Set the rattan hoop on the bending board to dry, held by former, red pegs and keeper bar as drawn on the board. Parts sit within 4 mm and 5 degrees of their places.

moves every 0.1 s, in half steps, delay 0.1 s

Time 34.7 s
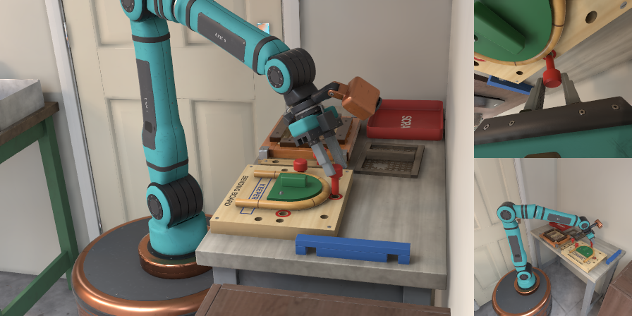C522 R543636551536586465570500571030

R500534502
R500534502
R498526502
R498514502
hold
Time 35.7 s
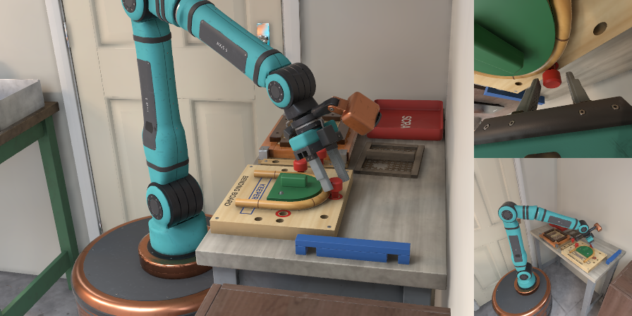C522 R543642551536586464570500571047

R500484502
R500462502
R498434520
R495412551500502500500
R492414589500504500500
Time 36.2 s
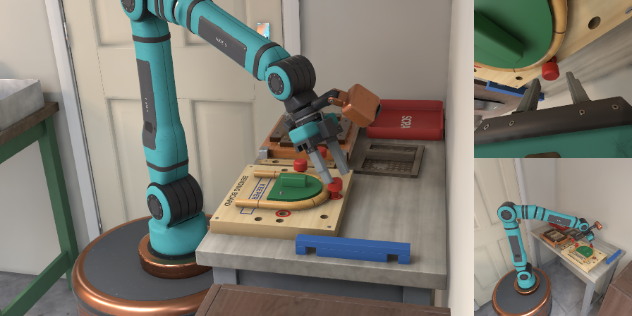C522 R543636551536586464570500571047

R492430625500506500500
R490458648500508500500
R489482660500510500500
R487506660500510498500
R489528654500508498500
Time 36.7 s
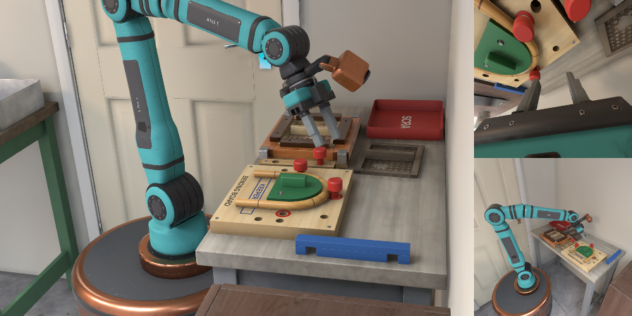C522 R542626577534586462574500567047

R490552626500506498500
R494572581
R496578541
R499568514
R498546504
